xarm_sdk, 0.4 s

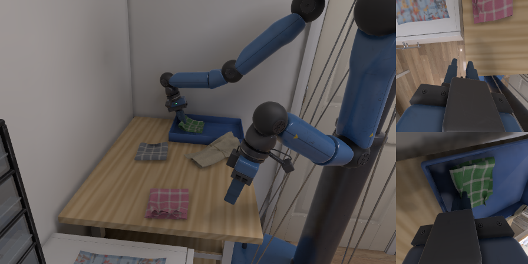R 515 -399 38, -37 3 -93, -92 7 37, 4. L 362 300 151, 26 0 -97, -33 -94 -8, 24. Base. Camera 480 828 583, -3 -90 -44, -100 0 6
right.set_servo_cartesian([515.1, -399.3, 37.8, 158.0, -0.2, -94.3])
right.set_gripper_position(34)
left.set_servo_cartesian([362.1, 299.8, 150.9, -175.0, -14.0, -20.8])
left.set_gripper_position(221)
base.move(0.0, 0.0, 0.0)

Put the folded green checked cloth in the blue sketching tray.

right.set_servo_cartesian([517.2, -399.9, 28.8, 158.0, -0.1, -94.3])
right.set_gripper_position(38)
left.set_servo_cartesian([362.0, 299.8, 151.0, -175.0, -14.0, -20.8])
base.move(-0.1, 0.0, 0.0)
